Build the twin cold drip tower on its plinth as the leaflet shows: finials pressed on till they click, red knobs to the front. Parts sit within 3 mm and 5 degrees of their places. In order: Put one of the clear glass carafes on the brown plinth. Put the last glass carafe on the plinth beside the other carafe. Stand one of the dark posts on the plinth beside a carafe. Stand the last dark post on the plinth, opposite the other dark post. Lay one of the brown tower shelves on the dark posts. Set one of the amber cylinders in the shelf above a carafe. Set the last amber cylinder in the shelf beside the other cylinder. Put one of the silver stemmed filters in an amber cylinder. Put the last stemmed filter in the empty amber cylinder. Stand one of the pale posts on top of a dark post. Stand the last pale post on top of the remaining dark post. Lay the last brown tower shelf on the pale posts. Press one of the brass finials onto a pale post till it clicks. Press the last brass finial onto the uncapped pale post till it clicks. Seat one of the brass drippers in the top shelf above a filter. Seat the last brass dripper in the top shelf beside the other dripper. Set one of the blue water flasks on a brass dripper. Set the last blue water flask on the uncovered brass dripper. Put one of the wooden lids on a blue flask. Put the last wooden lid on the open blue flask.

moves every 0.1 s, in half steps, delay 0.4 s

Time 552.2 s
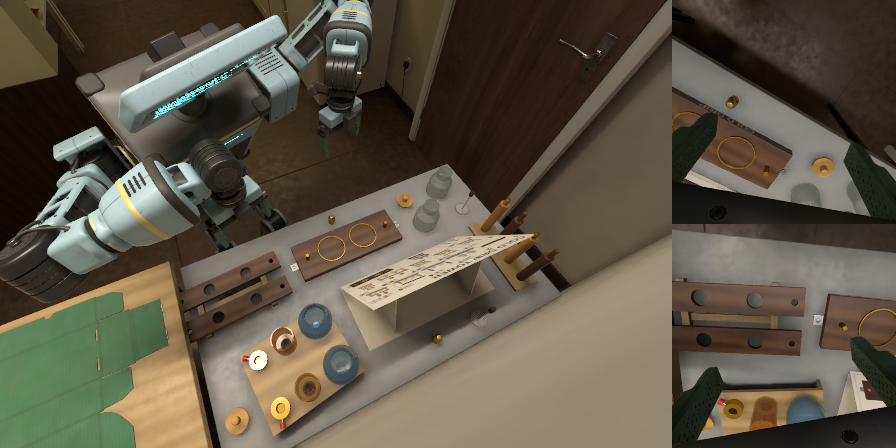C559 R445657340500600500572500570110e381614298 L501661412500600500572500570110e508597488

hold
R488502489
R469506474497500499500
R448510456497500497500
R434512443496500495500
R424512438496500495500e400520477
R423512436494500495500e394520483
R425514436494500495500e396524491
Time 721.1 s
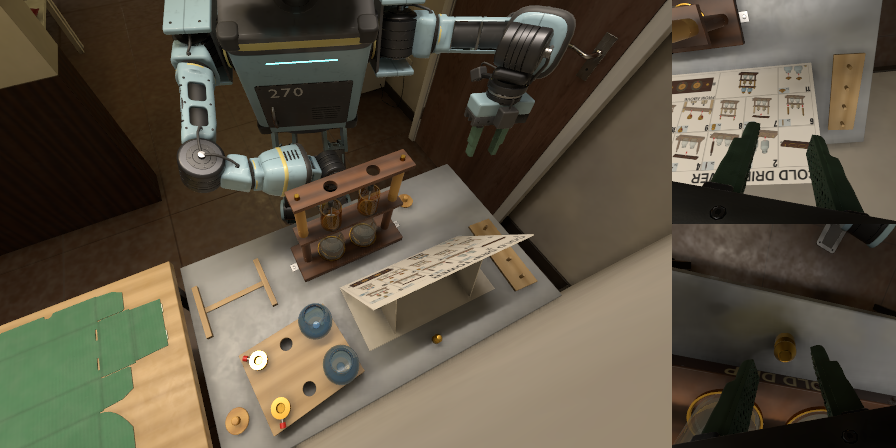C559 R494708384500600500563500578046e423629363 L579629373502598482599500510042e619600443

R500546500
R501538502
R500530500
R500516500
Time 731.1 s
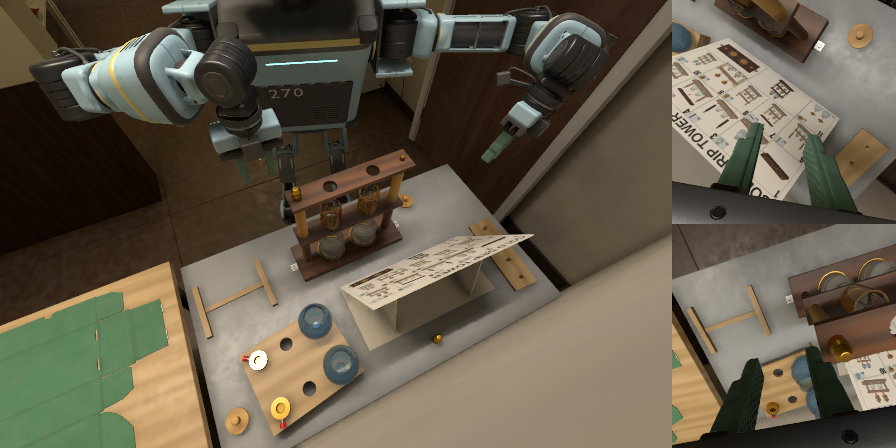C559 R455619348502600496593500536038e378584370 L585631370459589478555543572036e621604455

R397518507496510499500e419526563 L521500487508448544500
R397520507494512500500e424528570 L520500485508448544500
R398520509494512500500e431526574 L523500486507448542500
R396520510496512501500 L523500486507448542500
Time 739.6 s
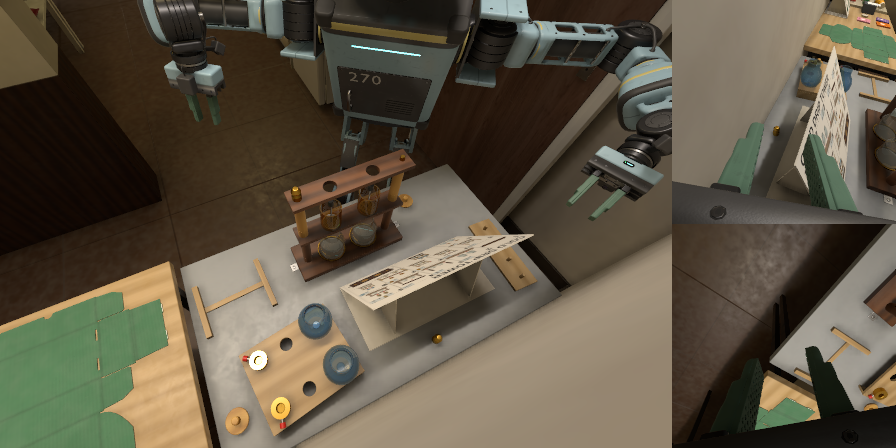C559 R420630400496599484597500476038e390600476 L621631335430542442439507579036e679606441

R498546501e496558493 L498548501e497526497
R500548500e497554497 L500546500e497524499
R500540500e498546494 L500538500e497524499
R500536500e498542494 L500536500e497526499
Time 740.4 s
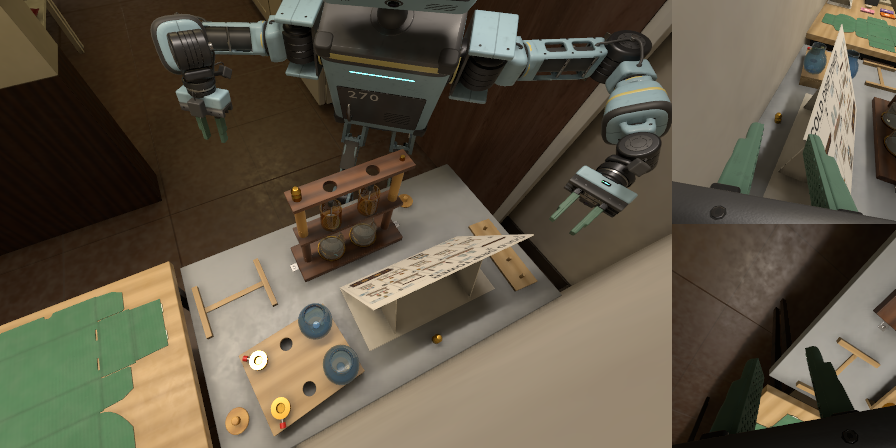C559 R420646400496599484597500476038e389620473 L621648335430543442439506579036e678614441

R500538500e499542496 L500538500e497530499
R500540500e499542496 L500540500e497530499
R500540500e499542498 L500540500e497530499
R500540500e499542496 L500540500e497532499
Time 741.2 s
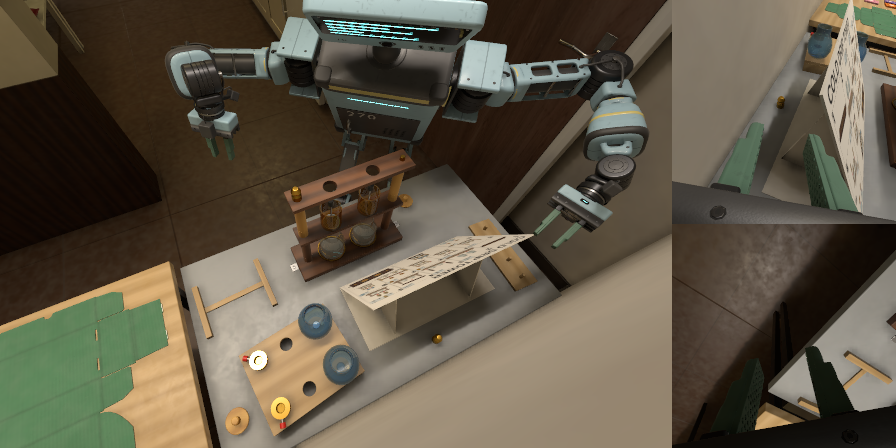C559 R420663400496599484597500476038e388638472 L621665334430543442439506579036e677626440

R500534500e499536498 L500534500e497526499
R500532500e498536501 L500534500e497526499
R500534500e497536499 L500532500498500501500e497526499
R500530500e499536498 L500530500e496524499
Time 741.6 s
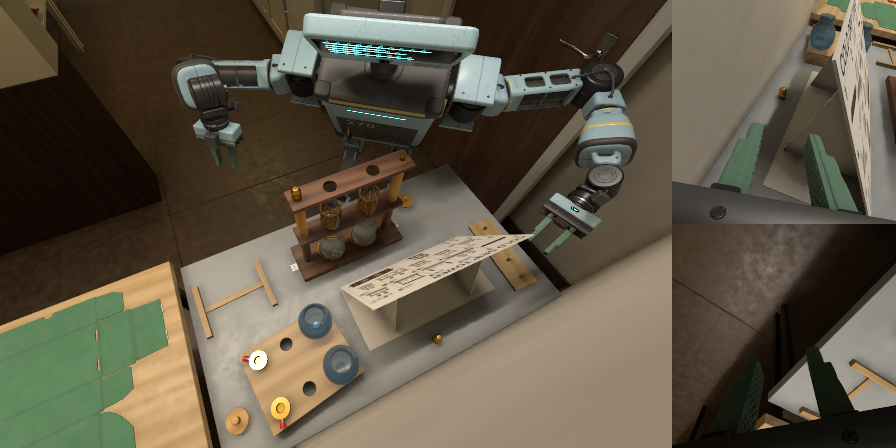C559 R420672400496599484597501476038e388647472 L621673335430543442439506579036e676633440

R500524500e498540494 L500526500e496524501
R500516500498500501500e499538492 L500516500e496520501
Re498522494 Le497506503
hold
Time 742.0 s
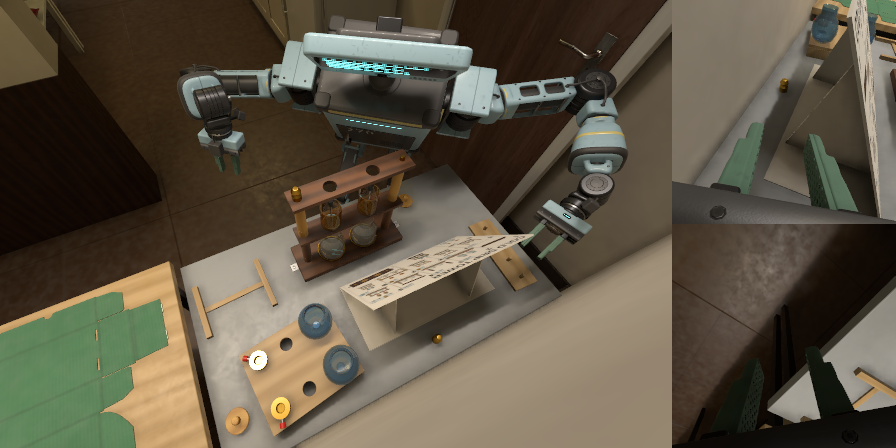C559 R420678400496599484597500476038e388654471 L622680335430542442439506579036e676638440

hold
hold
R500502500
L496504495
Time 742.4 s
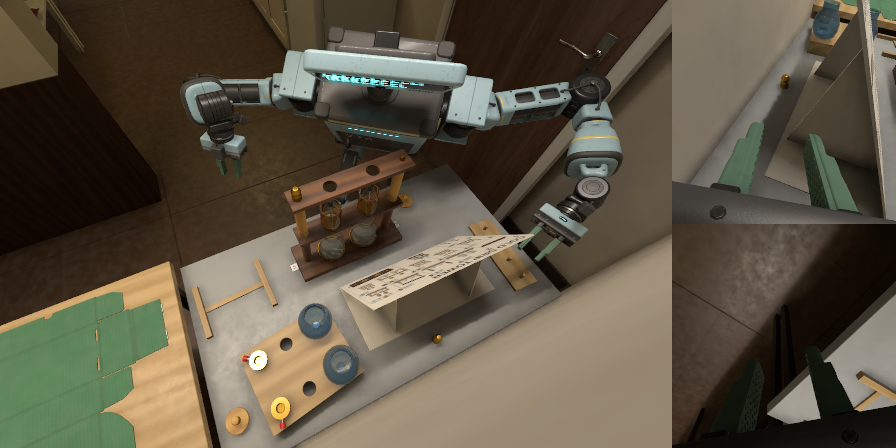C559 R419680400495599483597501476038e387660470 L621682335430542442439506579036e675641440

L483510480500504500500e505522475
L469518462500506500500e508542451
L458522448501508502500e505542437
L455524445501508502500e498534427
L454526448500508500500e493532427
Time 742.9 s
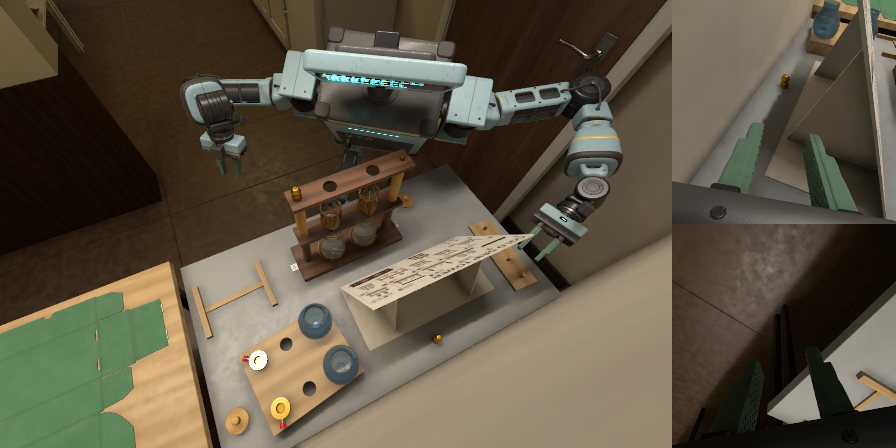C559 R420680400495599484597500476038e387659470 L621682334430542442439507579036e675642438

L451522446500508500500
L453516450500506500500
L453516456500504500500
L454510460500502500500
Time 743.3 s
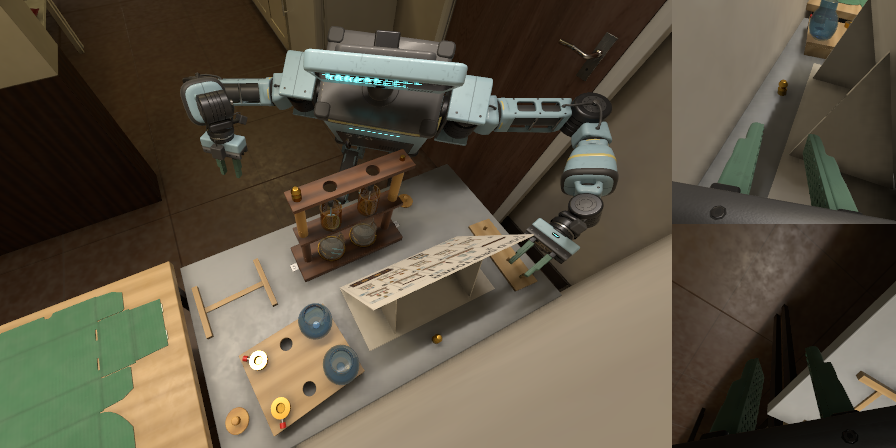C559 R420680400495599484597501476038e387660470 L612687323426542447444506583036e675651423

L455508464
L454506468
L453506471
L454504473
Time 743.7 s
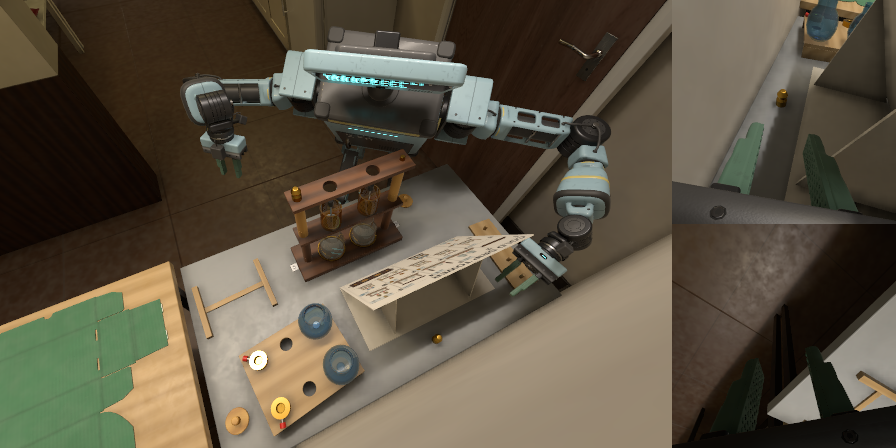C559 R420680400495599484597501476038e387659470 L602690313424541450448506585036e672658410

L460502475
L479502486
hold
hold
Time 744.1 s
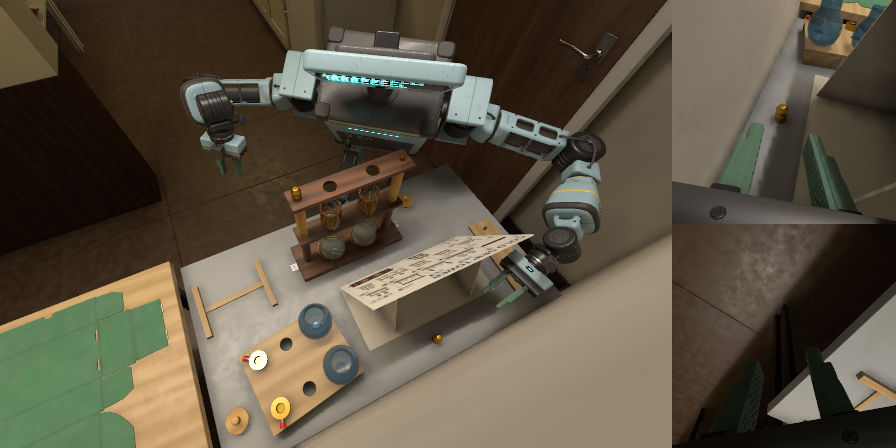C559 R420680400495599484597501476038e387659470 L591692306424541450448506585036e668662400

hold
L500500500
hold
L490504495501500502500
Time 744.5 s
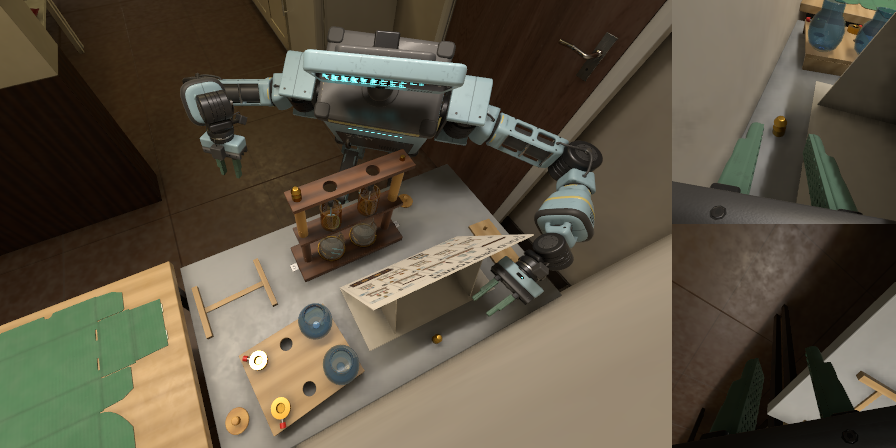C559 R420680400495599484597500476038e387659470 L587692303424541450448506585036e667664398

L476508484
L466512477
L460512475502502499500
L461514477
L464516478501500502500
L469522481
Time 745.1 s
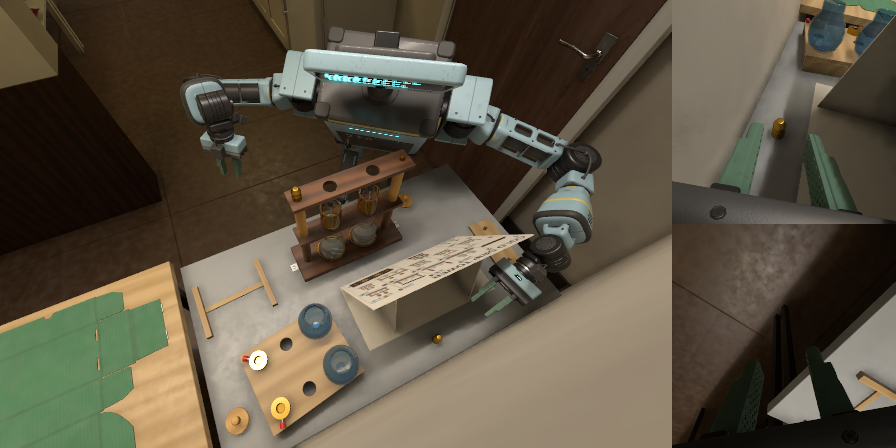C559 R420680400495599484597501476038e387659470 L584693301423541450448505585036e665666394

L472528484e479510475
L477532486e483508480
L480534490
L482538491500500500500
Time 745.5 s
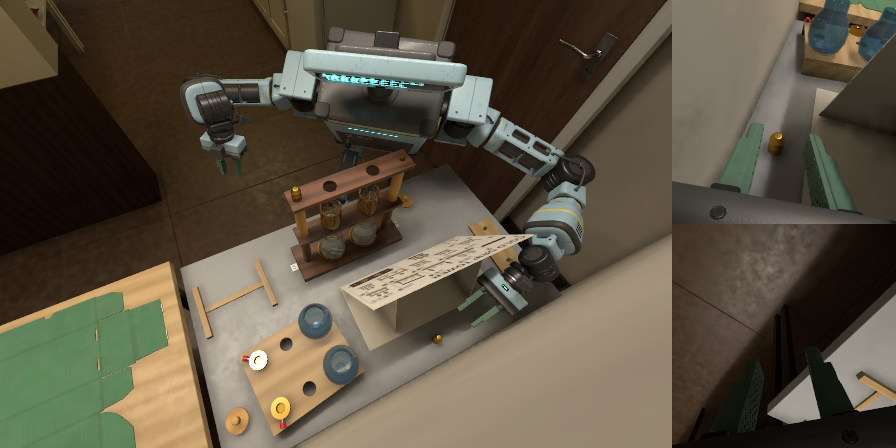C559 R419680400495599484597501476038e387659470 L576696296423541451448504585036e660669387

L482538491
L484536490
L486532490499498498500
L486530490501498497500
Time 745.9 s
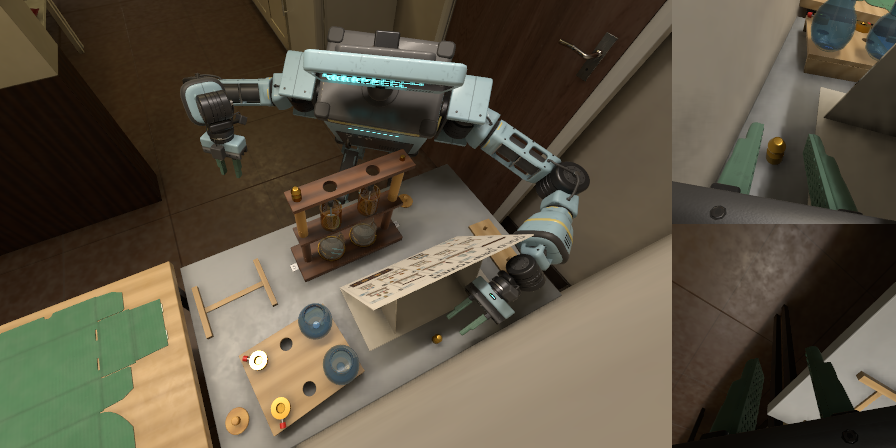C559 R420680400495599484597501476038e387659470 L571703294423541451448504585036e656672384

L486526490501498497500
L486526490501498497500
L488522489499498496500
L488520489499498496500
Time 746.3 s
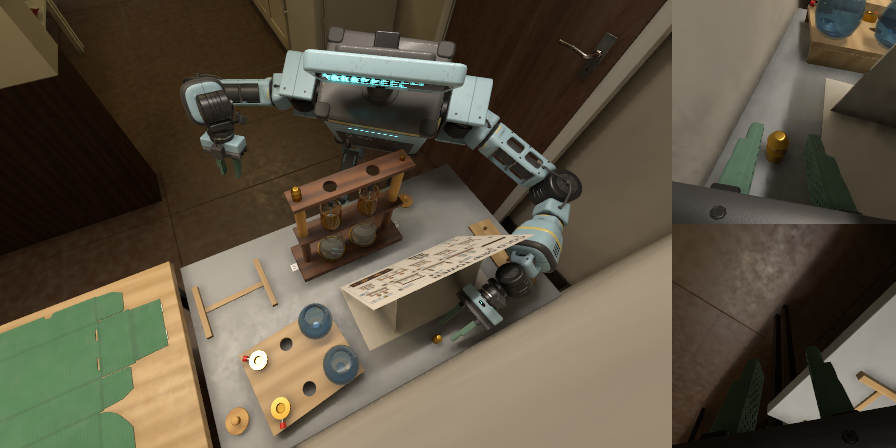C559 R420680400495599484597501476038e387659470 L568711292423541451448504585036e653675381

L489520491501496496500
L491516492
hold
hold
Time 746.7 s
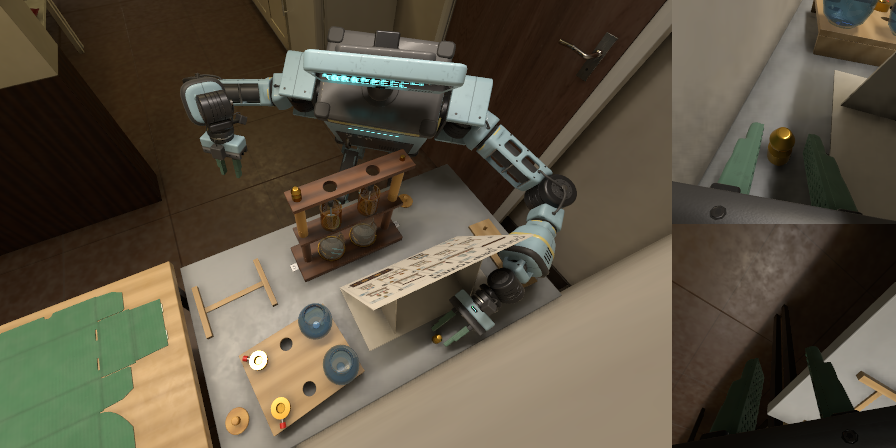C559 R420680400495599484597501476038e387659470 L565716289425543450447506585036e650677378

L500500500500500500464
L500500500
hold
hold
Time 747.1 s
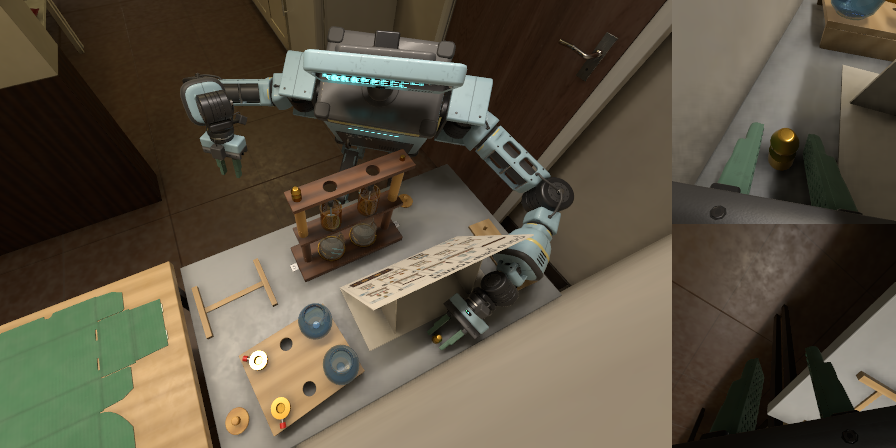C559 R420680400495599484597500476038e387659470 L563719288426544449446506584036e648677377

hold
hold
L508488506501502502500
L514476512
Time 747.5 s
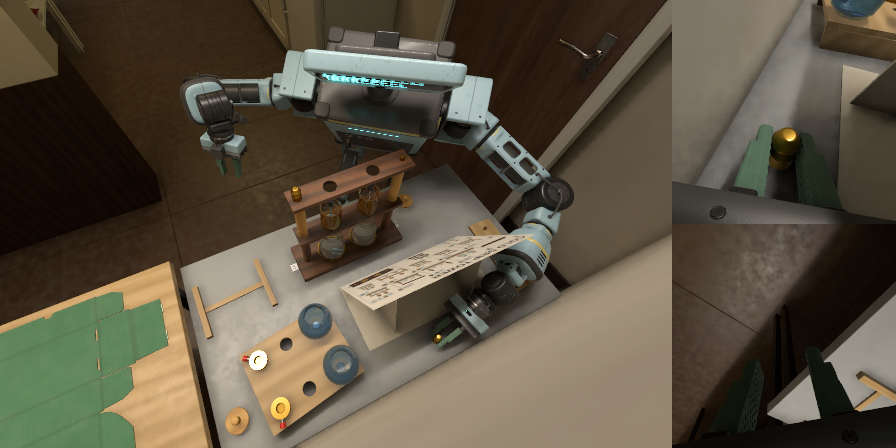C559 R420680400495599484597500476038e387659470 L563718288426544449446506584021e648677377

L518470515499502503500
L517468514499504504500
L517466514499504504500
L519462513
L517458514499502503500
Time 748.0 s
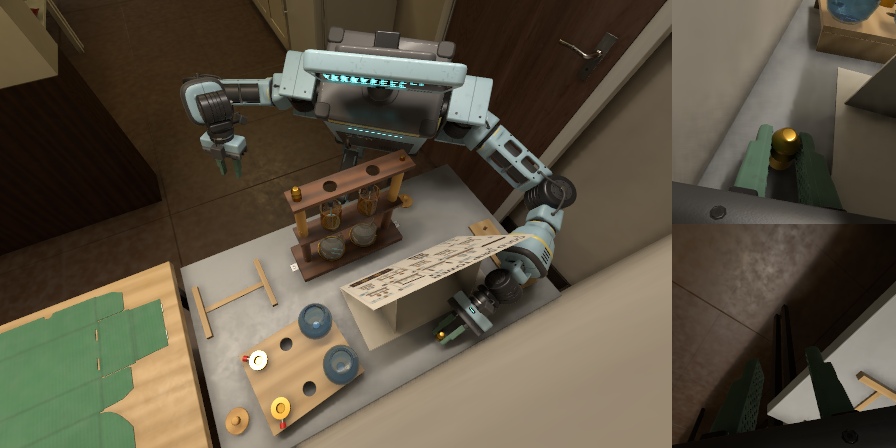C559 R420680400495599484597500476038e387659470 L566715290425543450447505584021e651676379

L518458511
L520458510
L522458510
L528460514e521472521
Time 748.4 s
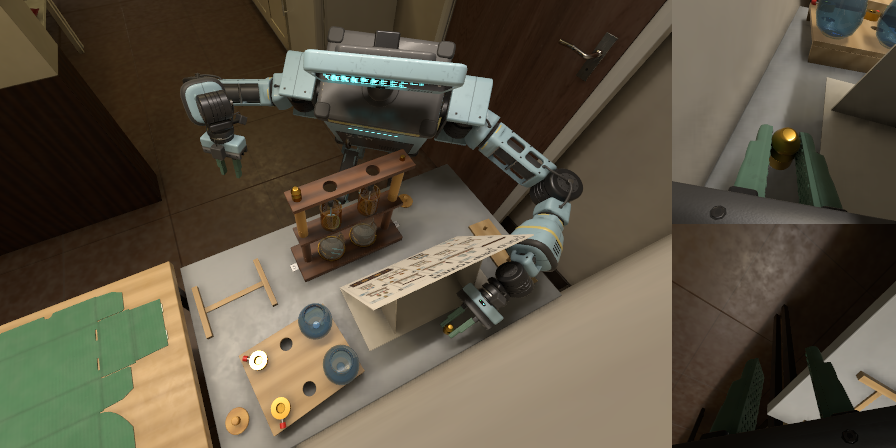C559 R420680400495599484597500476038e387659470 L570707293423541451448504585021e655673383

L533464519
L541470525500498500500
L548478531
L555480533
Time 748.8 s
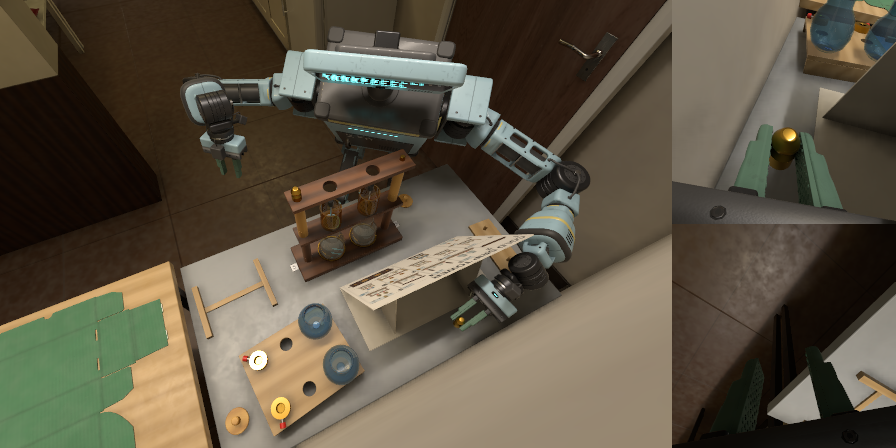C559 R419680400495599484597500476038e387659470 L575698295423541451448504585021e659669387

L555484535
L560488538499500498500
L566494542
L569492545
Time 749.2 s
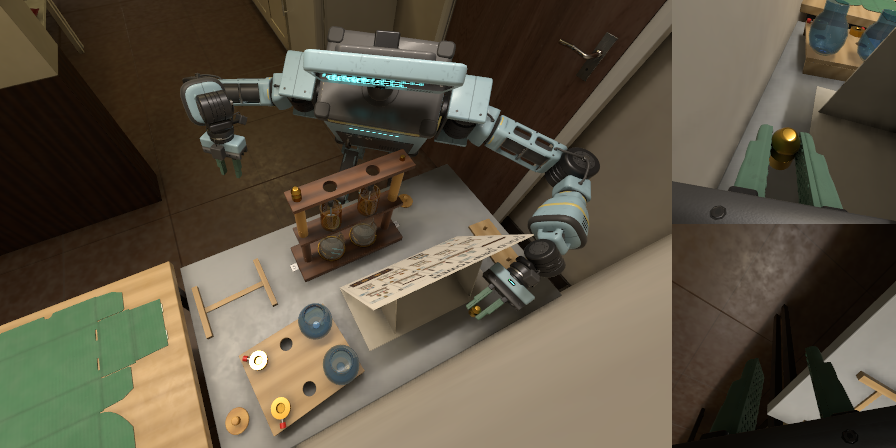C559 R420680400495599484597500476038e387659470 L585692302424541450447504585021e665664395

L568490550
L565484553
L562478556
L559472559
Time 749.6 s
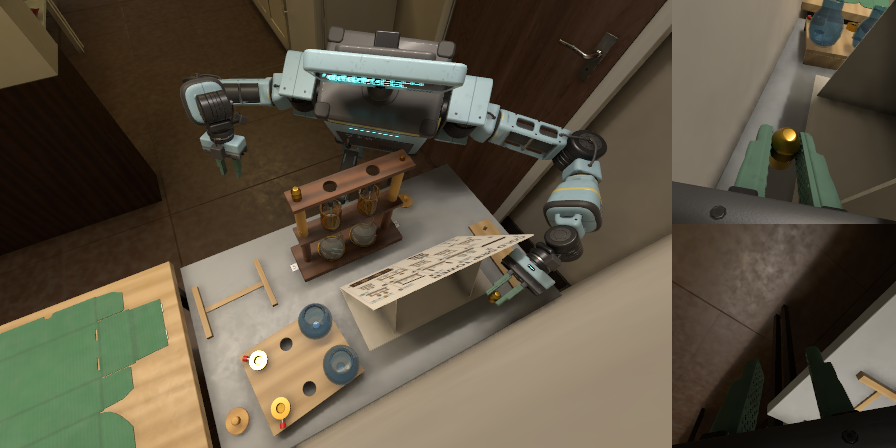C559 R420680400495599484597500476038e387659470 L599690311424542450447505585021e672658408

L554468558
L548470552e507484567
L539478542500500500500e505504555
L522488522e503510529
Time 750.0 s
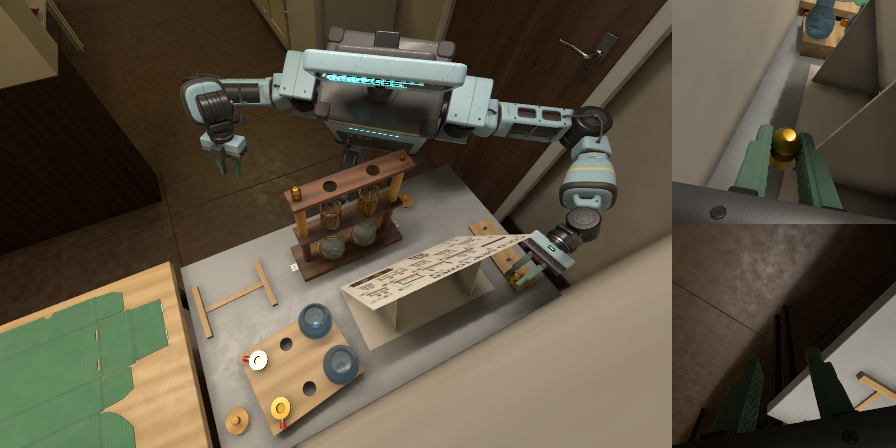C559 R420680400495599484597500476038e387659470 L612686322424542450447505585021e675650423

L507498508
hold
hold
hold
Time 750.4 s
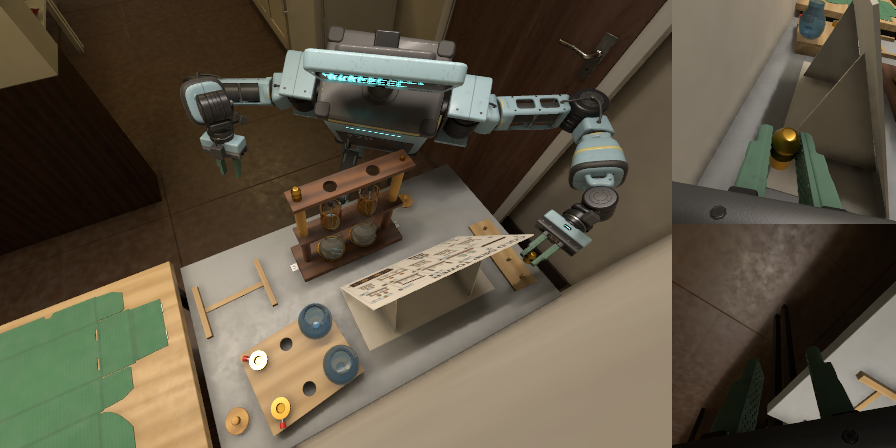C559 R420680400495599484597500476038e387659470 L621681331424542450447505584021e676648434

R500494500 L500494500
R500484500e501498496 L500484500498500501500e500480500
R501476502e501490496 L500474500e500464500
R501468502e501478497 L500466500e499456498
R500460500e502476493 L500460500e500458500
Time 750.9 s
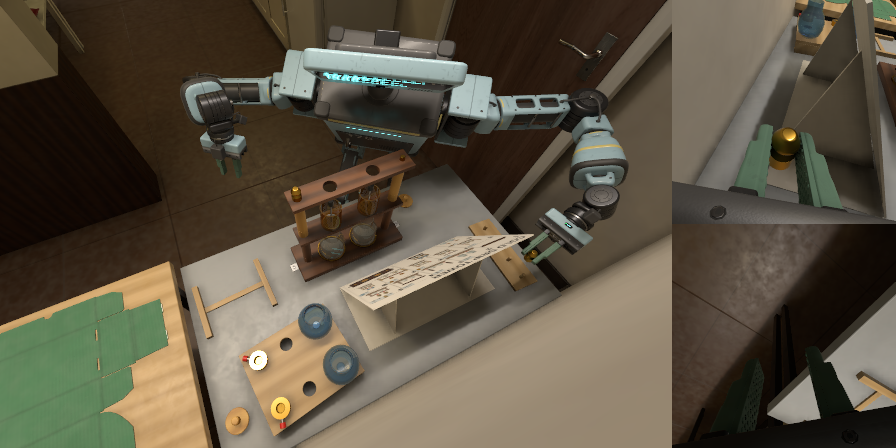C559 R420680400495599484597501476038e387659470 L620681331424542450447505585021e676648434

R499452498498500501500e503472491 L502452499e500454500
R500450500e502474487 L500450500e500454500
R500458500e501474491 L498458501e500462500
R500466500e503476495 L500466500e503470501
